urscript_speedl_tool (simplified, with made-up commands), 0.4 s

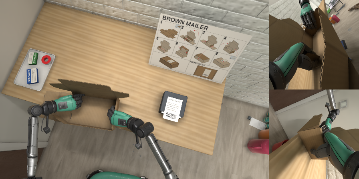R -93 990 132, -18 80 57, -98 -18 -6, 4, tips 15 38 124, 21 58 123, 4 57 124, -12 60 121, -28 62 109. L -300 1004 190, 20 91 37, -97 24 -5, 0, tips 13 -37 122, 22 -53 126, 4 -49 125, -12 -57 121, -24 -90 109. Base. Camera 1874, 0 97 25, 100 0 0

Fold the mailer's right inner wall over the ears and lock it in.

right: speedl(in_tool([0.000, 0.000, 0.000, 0.00, 0.00, 0.00]), a=5)
right: rq_move(255)
right: set_thumb([-0.012, 0.001, -0.005])
right: set_index([0.000, 0.000, 0.000])
right: set_middle([0.000, 0.000, 0.000])
right: set_ring([0.000, -0.002, -0.001])
right: set_little([0.000, 0.000, 0.000])
left: speedl(in_tool([-0.004, -0.004, -0.029, 0.00, 0.00, 0.00]), a=5)
left: rq_move(239)
left: set_thumb([0.003, 0.012, 0.000])
left: set_index([0.000, -0.013, 0.000])
left: set_middle([0.000, -0.012, 0.001])
left: set_ring([0.001, -0.011, -0.001])
left: set_little([0.002, -0.005, -0.003])
set_base([0.000, 0.000, 0.000])
